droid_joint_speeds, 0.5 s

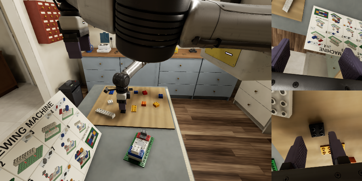R joints 51 31 -80 89 57 -79 -118, 498 -144 62, 0 0 -100, -7 -100 0, 44. L joints 93 14 -78 70 88 -103 56, 614 49 442, 0 0 -100, 0 100 0, 94. Torso joints 480. Base. Camera 437 516 549, -3 -86 -50, -100 3 0

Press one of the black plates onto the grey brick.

[-0.02, -0.02, -0.01, -0.05, -0.01, 0.04, -0.02, 0.54, 0.00, 0.00, 0.00, 0.00, 0.00, 0.00, 0.00, 0.00, 0.000, 0.000, 0.000, 0.000]
